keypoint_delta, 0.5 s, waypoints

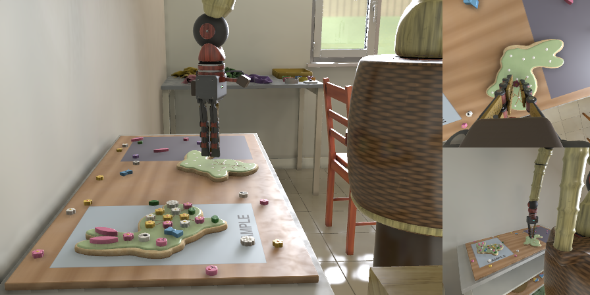R -24 284 1091, 0 100 1, 29 -1 96, 15. Base. Camera 353, 0 25 97, 100 1 0

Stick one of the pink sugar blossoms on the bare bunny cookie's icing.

R500502499501500504498500494 B501500500
